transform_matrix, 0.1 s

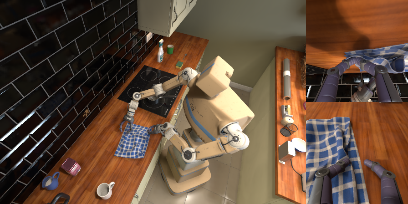R 579 -216 936, 53 51 -68, 69 -72 0, 32, tips 0 -25 146, 0 24 147. L 381 -169 927, 47 -51 -72, 74 68 0, 0, tips 0 3 145, 0 -6 146. Camera 625 515 2165, -24 -60 -77, -94 34 3
right matrix: 0.491 0.693 0.528 0.579 0.472 -0.721 0.508 -0.216 0.732 -0.001 -0.681 0.936; gripper: 0.032; thumb: 0.000 -0.025 0.146; index: 0.000 0.024 0.147
left matrix: -0.489 0.738 0.466 0.381 0.530 0.675 -0.513 -0.169 -0.693 -0.004 -0.721 0.927; gripper: 0.000; thumb: 0.000 0.003 0.145; index: 0.000 -0.006 0.146

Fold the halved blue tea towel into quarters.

right matrix: 0.492 0.680 0.544 0.586 0.459 -0.733 0.502 -0.204 0.740 0.003 -0.673 0.936; index: 0.000 0.025 0.147
left matrix: -0.490 0.738 0.464 0.381 0.531 0.675 -0.512 -0.169 -0.692 -0.004 -0.722 0.926; thumb: 0.000 -0.019 0.131; index: 0.000 0.027 0.123
